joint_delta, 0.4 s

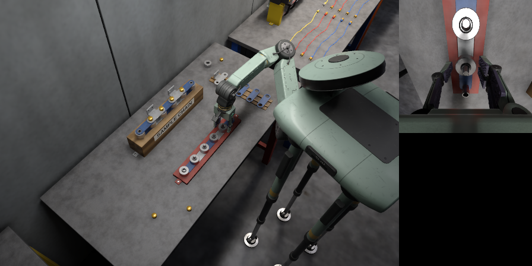R joints 39 108 -71 138 -64 89 -6, 468 170 51, 0 0 -100, 96 30 0, 56. Torso joints 598. Base. Camera -203 782 1259, 47 -33 -81, -58 -82 0

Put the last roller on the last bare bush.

R546500562427541573411507 B500500500
